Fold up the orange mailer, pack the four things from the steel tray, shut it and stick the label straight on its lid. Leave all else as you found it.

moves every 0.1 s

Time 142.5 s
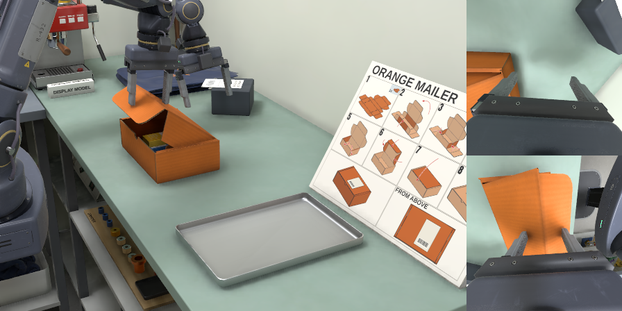C524 R450619586489599494412487453071e421530527 L484636631520597483588490546110e396555632

L518518456
L506515461
R500500499501500498494 L498511471
R501502500504500493500 L497504487
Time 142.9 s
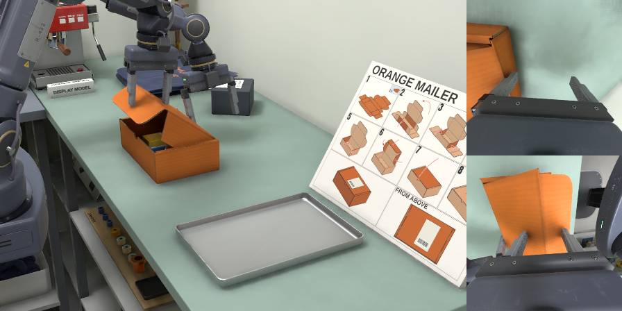C524 R450620586491599495412490453071e421530526 L487642617520597484588489547110e402556625

R501504501507500488487
R502505501508500485500
R502506501509500483478
R502506501509500482500e478490493
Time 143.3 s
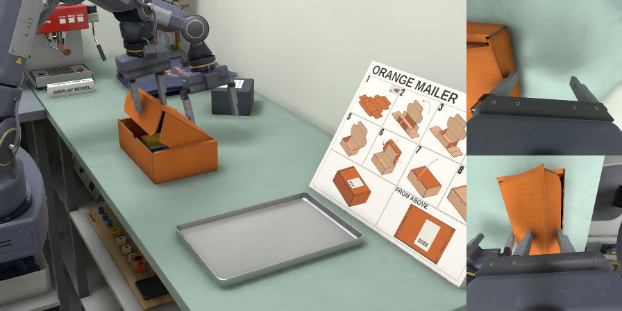C524 R452622587514599508413516453050e414526521 L487642617520597484588490547110e402556625

R502505501510500482490e475492496 L499499500500500500500
R504506501510501481500e474494500
R502507500509500483500
R501503500505500491500
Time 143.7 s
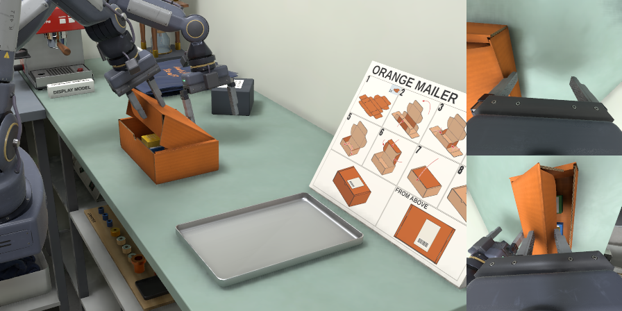C524 R453625587537590521420543457041e403523520 L487642617520597484588490547110e402557625

hold
R500500500500500499497
R500500500500500499496
hold
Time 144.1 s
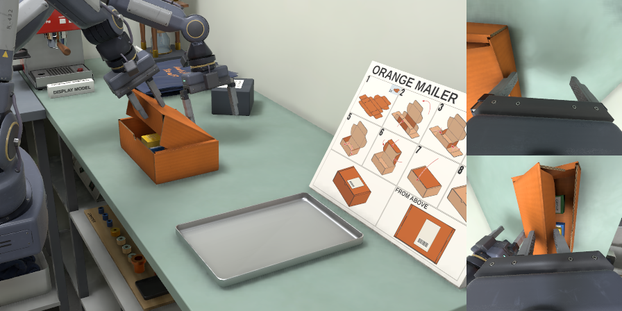C524 R453624587539590521421544458038e402523521 L487642617520597484588490547110e402557625

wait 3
R499500499499500501503 L499498499
hold
hold
R499501499500500500500
